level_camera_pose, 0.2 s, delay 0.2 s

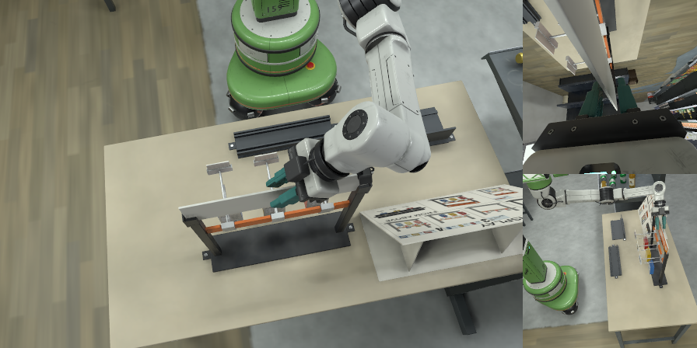R -2 682 244, -61 79 -10, 19 1 -98, 29. Base. Camera 1842, -4 92 38, 100 5 0
R499670311439579490519501402029 B500500500

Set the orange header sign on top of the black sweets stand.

R500669311439579490519501402029
